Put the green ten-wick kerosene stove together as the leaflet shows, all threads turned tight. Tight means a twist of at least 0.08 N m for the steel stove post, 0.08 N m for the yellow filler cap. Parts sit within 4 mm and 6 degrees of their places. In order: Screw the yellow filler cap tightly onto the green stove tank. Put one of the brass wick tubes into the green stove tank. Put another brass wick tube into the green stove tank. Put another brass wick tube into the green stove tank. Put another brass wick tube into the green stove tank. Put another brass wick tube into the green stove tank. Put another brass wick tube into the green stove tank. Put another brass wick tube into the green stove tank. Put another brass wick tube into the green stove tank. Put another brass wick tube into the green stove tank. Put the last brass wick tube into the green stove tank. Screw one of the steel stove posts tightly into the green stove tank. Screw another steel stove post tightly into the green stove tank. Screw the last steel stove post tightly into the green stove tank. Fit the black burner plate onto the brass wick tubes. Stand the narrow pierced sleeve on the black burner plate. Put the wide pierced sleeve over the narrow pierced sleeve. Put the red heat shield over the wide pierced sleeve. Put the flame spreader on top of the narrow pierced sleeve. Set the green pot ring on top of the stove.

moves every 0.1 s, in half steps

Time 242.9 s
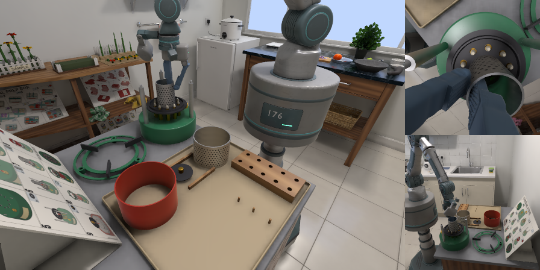C535 R476573425500600500400500503005e536437440

hold
hold
R502502502500500500510
R502502502500500500508
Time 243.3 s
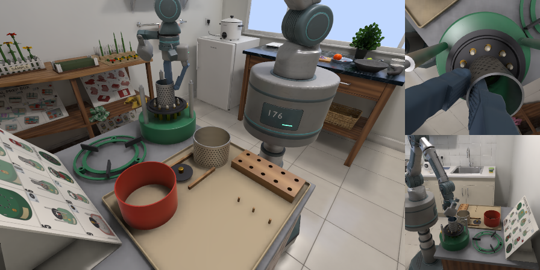C535 R476574425500600500400500504010e536437439

hold
hold
R504494501
R502490500
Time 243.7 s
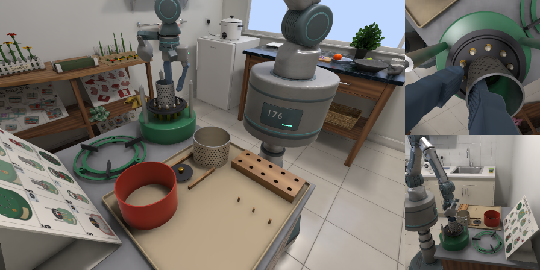C535 R476574425500600500400500504014e536437439

R500480500
R500466500
R502442500
R506414499
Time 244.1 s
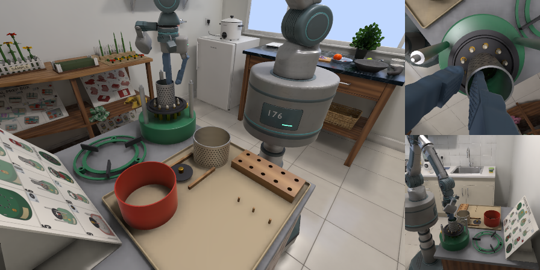C535 R476565425500600500400500504014e540434440

R525422483500496500500
R555464458500492500500
R579508437500488500503
R586526430500486500500
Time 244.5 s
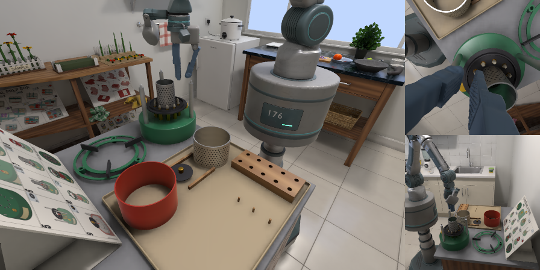C535 R487560415499600500400499497014e550429439

R586532430500486498500
R584534432498488498500
R584534432498488498500
R586532432498486500500
